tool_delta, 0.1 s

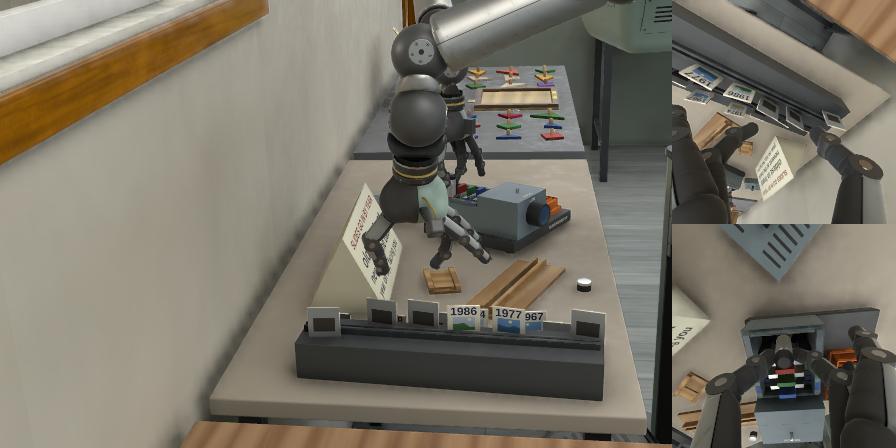R 207 591 1890, 0 100 0, 66 0 75, 15, tips 0 -17 144, 23 79 145, 0 16 146, -23 79 145. L 76 509 1242, -5 96 27, -98 0 -18, 59, tips 0 39 145, 23 -102 129, 0 -37 146, -23 -102 129. Base. Camera 702, -2 34 94, 100 6 0

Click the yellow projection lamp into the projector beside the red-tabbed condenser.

R500499505499500500485t500510496i500500500m500485494r500500500 L500500500500500500501t500500500i500500500m500500500r500500500 B500500500
